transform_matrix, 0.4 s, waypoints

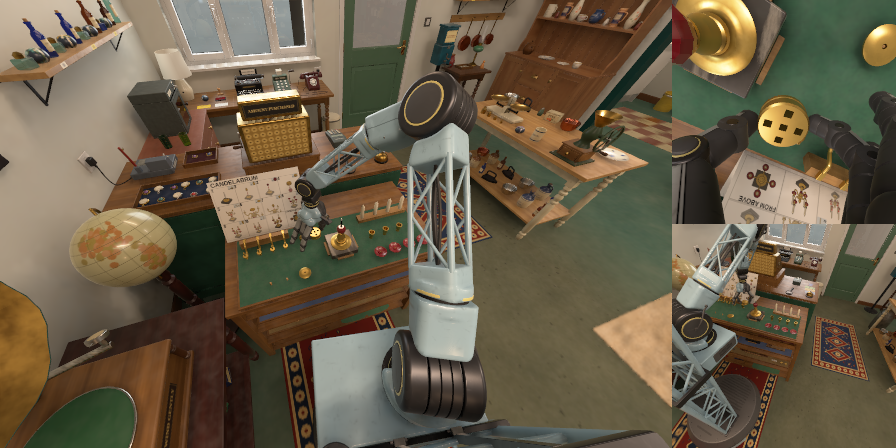R 659 199 128, 1 1 -100, -60 80 0, 50, tips 0 -38 175, 30 96 176, 0 34 178, -30 103 173. Base. Head -8 49. Camera 18 193 909, 65 -9 -75, -14 -99 0
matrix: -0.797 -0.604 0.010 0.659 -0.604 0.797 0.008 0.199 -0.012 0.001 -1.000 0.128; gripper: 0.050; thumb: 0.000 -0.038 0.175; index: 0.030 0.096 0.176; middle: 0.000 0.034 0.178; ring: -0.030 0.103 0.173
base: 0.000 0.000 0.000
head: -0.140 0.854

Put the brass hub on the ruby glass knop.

matrix: -0.886 -0.464 0.026 0.661 -0.463 0.886 0.015 0.095 -0.030 0.002 -1.000 0.252; gripper: 0.035; thumb: 0.000 -0.023 0.172; index: 0.030 0.095 0.176; middle: 0.000 0.012 0.172; ring: -0.030 0.109 0.170
head: -0.142 0.854
